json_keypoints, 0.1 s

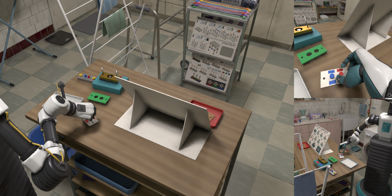R 346 -411 52, 47 9 -88, 23 -97 2, 13, tips 15 27 124, 16 67 125, 7 43 74, -10 40 66, -21 39 60. Base. Camera -612 -786 993, 76 7 -65, 9 -100 -1
{"arm": {"points": [289.0, -421.9, 157.1, 341.8, -394.7, 51.5, 349.4, -427.1, 52.2], "thumb": [15.5, 27.0, 124.1], "index": [15.6, 67.0, 125.5], "middle": [6.6, 43.3, 74.3], "ring": [-9.7, 40.0, 65.8], "little": [-21.3, 38.7, 59.8]}, "base": [0.0, 0.0, 0.000]}

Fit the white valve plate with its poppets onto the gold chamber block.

{"arm": {"points": [304.9, -420.8, 167.1, 343.1, -393.7, 55.3, 354.7, -425.2, 56.7], "thumb": [15.7, 27.5, 124.1], "index": [15.5, 66.8, 125.4], "middle": [6.5, 43.4, 73.7], "ring": [-9.7, 40.0, 65.3], "little": [-21.1, 38.6, 60.0]}}
